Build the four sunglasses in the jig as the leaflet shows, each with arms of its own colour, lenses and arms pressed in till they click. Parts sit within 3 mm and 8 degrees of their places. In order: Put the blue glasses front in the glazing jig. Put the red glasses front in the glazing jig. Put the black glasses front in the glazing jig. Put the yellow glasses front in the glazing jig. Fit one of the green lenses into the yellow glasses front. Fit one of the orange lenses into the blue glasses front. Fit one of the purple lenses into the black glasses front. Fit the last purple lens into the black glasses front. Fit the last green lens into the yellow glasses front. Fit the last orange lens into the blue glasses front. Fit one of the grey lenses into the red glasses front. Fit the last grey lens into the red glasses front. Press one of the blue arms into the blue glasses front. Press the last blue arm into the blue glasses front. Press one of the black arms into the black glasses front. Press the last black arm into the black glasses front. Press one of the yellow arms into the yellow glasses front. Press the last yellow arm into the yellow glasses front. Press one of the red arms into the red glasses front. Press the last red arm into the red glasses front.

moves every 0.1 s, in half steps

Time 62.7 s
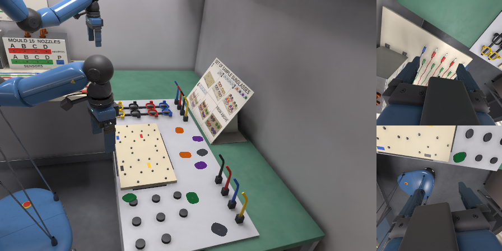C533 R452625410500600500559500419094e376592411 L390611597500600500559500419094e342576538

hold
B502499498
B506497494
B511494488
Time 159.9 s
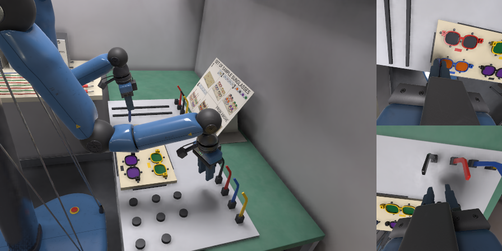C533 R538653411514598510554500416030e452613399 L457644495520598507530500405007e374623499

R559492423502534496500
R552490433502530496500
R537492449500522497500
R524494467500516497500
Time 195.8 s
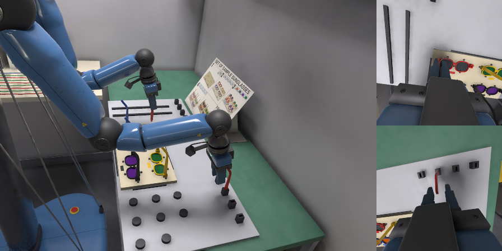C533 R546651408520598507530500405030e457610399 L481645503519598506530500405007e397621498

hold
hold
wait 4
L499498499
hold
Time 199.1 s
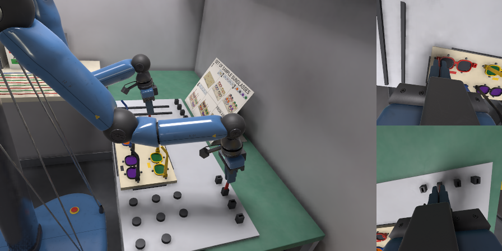C533 R558654411520598506530500405007e467602401 L478650501521598506530499405007e392622498

R500458503 L500500500501500501523
R491458511
R478470520
R453484541 L499498501
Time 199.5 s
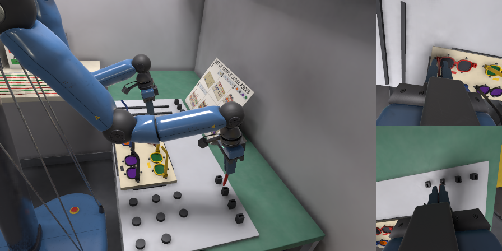C533 R554646415520598506530500405007e466604402 L478650501520598506530500405021e392622498

R433494557
R423498566
R418500571 L503498500
R418500571 L515492505
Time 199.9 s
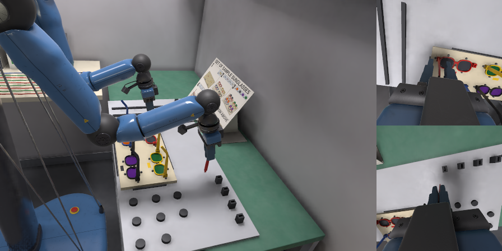C533 R537645430520598506530500405007e453611406 L479650501520598506530500405030e392622498

R419500572 L529484511
R419500572 L539482521
R419500572 L543484534500500500524
R419500572 L523486557
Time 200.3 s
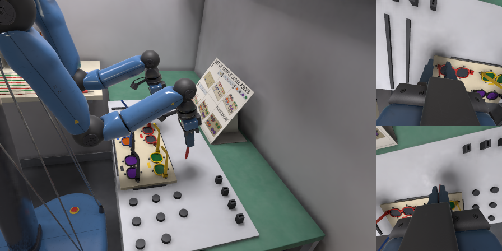C533 R520645445520598506530500405007e441616409 L487646507520598506530500405030e401620499

R417500572 L500488576
R415498573 L488488590
R418498571 L488486596
R423498566 L488486590
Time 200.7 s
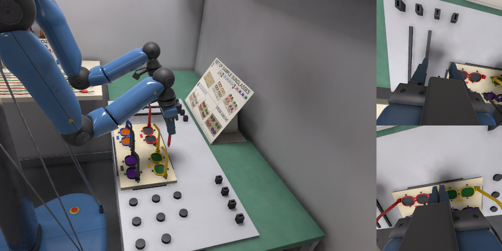C533 R501645461520598506530500405007e432619412 L485643527520598506530499405054e402619504

R433500560 L490490580
R450500543 L492494559
R466500528 L494494538
R483500513 L497496517
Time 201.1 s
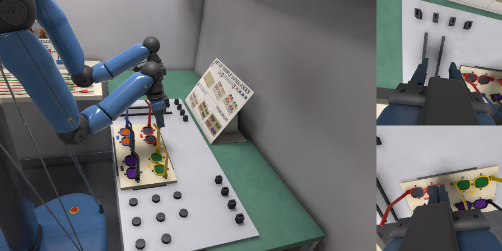C533 R492645469520598506530500405007e428619414 L483642538520598506530499405054e404618509

hold
hold
hold
hold
hold
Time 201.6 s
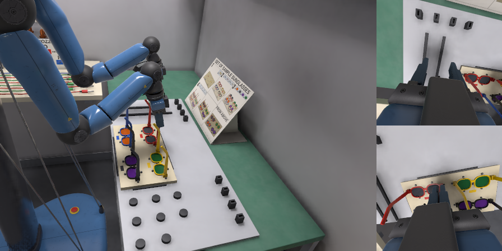C533 R491645470520598506530500405007e428619414 L483642539520598506530500405054e404618509

hold
L500500500
hold
R499498499
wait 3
R494502497
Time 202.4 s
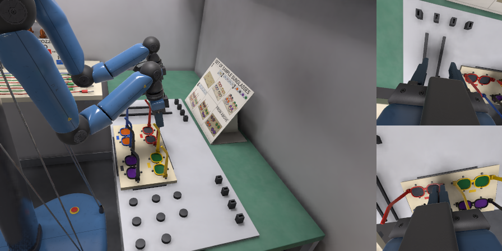C533 R491645470520598506530500405007e428619414 L483642539520598506530500405054e404618509

R488506492501500499500
R488510492
R492510494500500497500
R494510497
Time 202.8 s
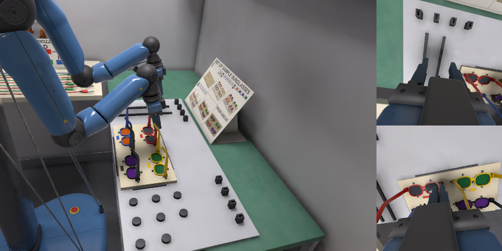C533 R489647468521597507530500405007e425620411 L483642539520598506530500405054e404618509

R499510499
R500512500
R500514500
R500514500
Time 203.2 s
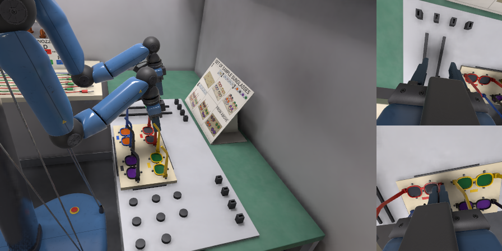C533 R489650468521597507530500405007e424620410 L483642539520598506530500405054e404618509

R500512500
R500512500
R500516500
hold
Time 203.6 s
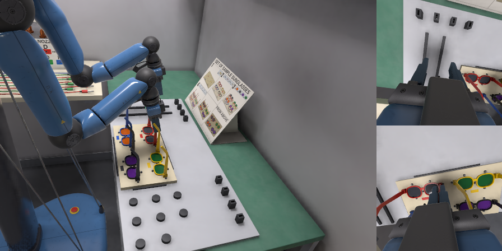C533 R489650468522597507530500405007e424620410 L483642539520598506530500405054e404618509

hold
R500508497
R500500497500500500523
hold
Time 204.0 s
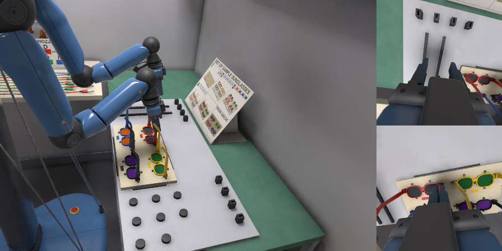C533 R489650468521597507530500405007e424621410 L483642539520598506530500405054e404618509

R500500500
R500498500500500500500
hold
hold
R501498501
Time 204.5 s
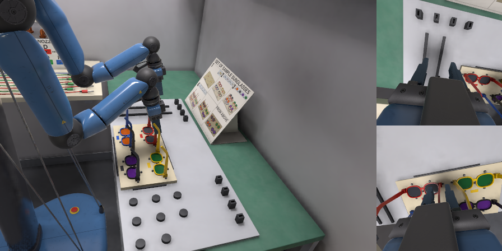C533 R489650468521597507530500405030e424621410 L483642539520598506530500405054e404618509

R513490505
R528484507
R545484505
R554486494500500500524
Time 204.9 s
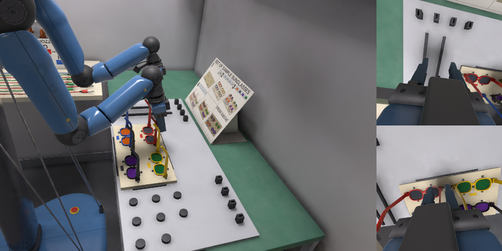C533 R493648469521597507530500405030e428619413 L483642539520598506530500405054e404618509

R549490465
R538492435500500500500
R534494416
R536494407
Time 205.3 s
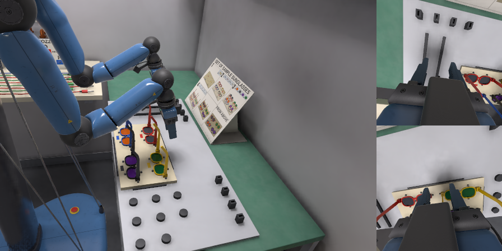C533 R504646457521598507530501405054e431619410 L483642539520598506530500405054e404618509

R538494405
R539494407499500501500
R539494407
R540494405
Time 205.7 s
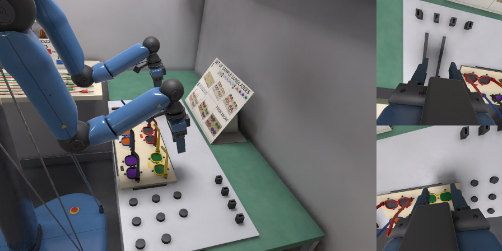C533 R513644436520598507530501405054e433619405 L483642539520598506530500405054e404618509

R538494405
R538494405
R538494405
R539494407
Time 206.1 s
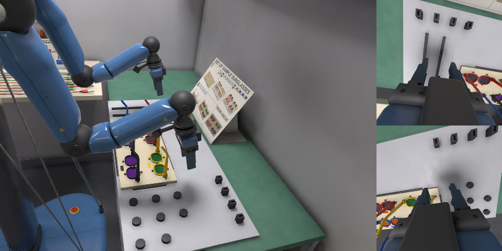C533 R521643415520598507530501405054e437619400 L483642539520598506530500405054e404618509

R537494414
R531494425
R522494444497500500500
R514496462
